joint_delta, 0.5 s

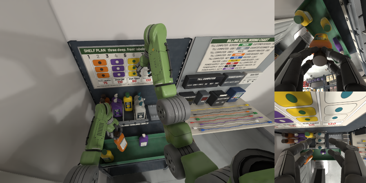R joints -8 42 79 18 116 153 -145, 648 -115 1386, 40 6 -91, 0 -100 -6, 45, tips 18 -30 147, 18 30 146, -18 30 147, -18 -30 147. L joints -6 -25 87 40 137 144 -84, 438 106 1005, -18 -21 -96, 80 -60 -2, 6, tips 19 10 145, 18 -13 146, -18 -13 145, -18 12 145. Torso joints 833. Base. Camera 120 -9 1689, 75 -8 -65, -11 -99 0

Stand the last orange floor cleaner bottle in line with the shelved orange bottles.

R500498502499499501499499i500500500m500500500r500500500 L540645490433424658746494t499480489i500531482m500530483r500470483 B500500500
